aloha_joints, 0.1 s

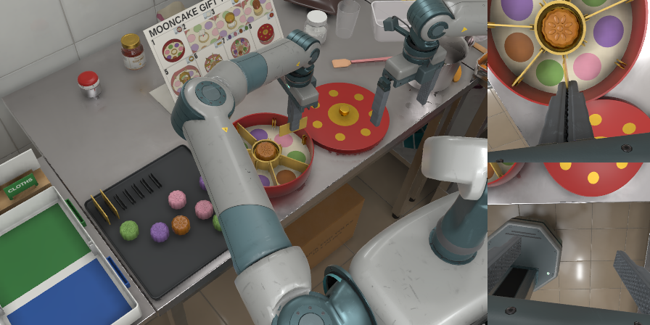R joints 109 59 -88 130 -71 98 -107, 440 -283 248, 0 0 -100, 0 -100 0, 128. L joints 101 -2 -108 75 -74 75 -21, 620 -115 107, 0 0 -100, 100 -8 0, 1. Torso joints 707. Camera -117 444 1159, 53 -29 -80, -49 -87 0
[1.761, -0.035, -1.882, 1.307, -1.295, 1.316, -0.373, 0.01, 1.898, 1.024, -1.532, 2.268, -1.236, 1.703, -1.872, 1.00, 0.707]

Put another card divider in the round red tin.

[1.739, -0.048, -1.898, 1.304, -1.317, 1.293, -0.337, 0.00, 1.898, 1.024, -1.532, 2.268, -1.236, 1.702, -1.872, 1.00, 0.707]
